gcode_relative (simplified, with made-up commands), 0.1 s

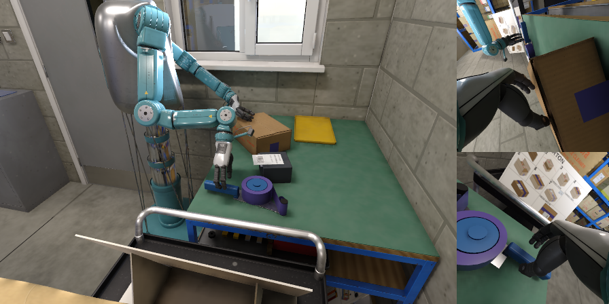R 143 -562 886, 5 -5 -100, -70 -71 0, 50, tips 15 14 124, 22 79 125, 4 79 126. L 453 -181 938, 70 -56 -45, 60 80 -6, 70, tips 15 -5 124, 21 -89 125, 4 -89 125. Base. Camera -134 -1227 1409, 35 80 -49, 91 -41 -3

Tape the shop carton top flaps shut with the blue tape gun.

T1 G91 G1 X0.2 Y0.2 Z-11.0 A0.0 B0.0 C-0.3 S50.1
T2 G91 G1 X-0.2 Y0.1 Z-1.7 A0.2 B0.1 C0.0 S73.6
T2 M100 (thumb) 0.7 1.2 1.0
